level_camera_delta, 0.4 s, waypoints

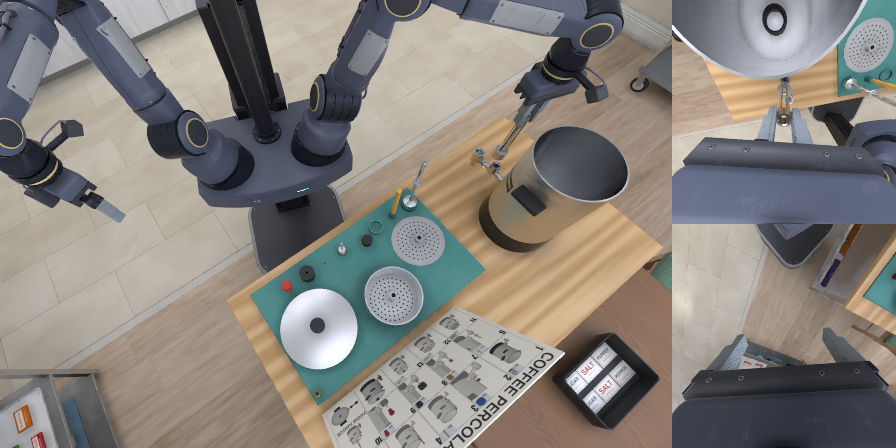R -513 578 304, 0 100 0, 91 0 -41, 110. L 408 590 517, 0 100 0, -95 0 -31, 20. Base. Camera 872, -3 91 40, 100 3 0

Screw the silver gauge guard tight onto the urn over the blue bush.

R499500500 L499508500500499500481
